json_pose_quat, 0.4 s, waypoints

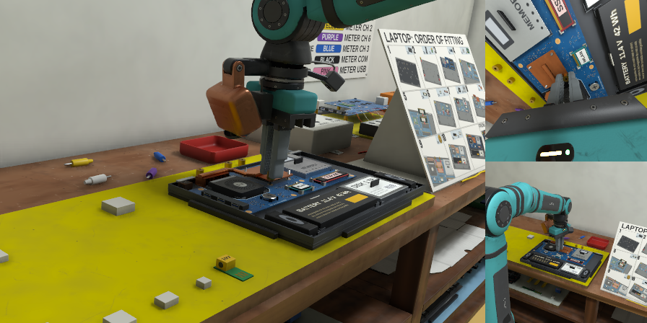R 579 -101 856, 0 0 -100, -85 53 0, 11. Camera 317 675 1086, 36 -90 -27, -91 -39 10
{"arm": {"position": [0.579, -0.101, 0.856], "rotation": [0.001, 0.483, -0.875, 0.001], "gripper": 0.011}}

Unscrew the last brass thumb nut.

{"arm": {"position": [0.579, -0.102, 0.856], "rotation": [-0.002, 0.847, -0.532, -0.002], "gripper": 0.000}}
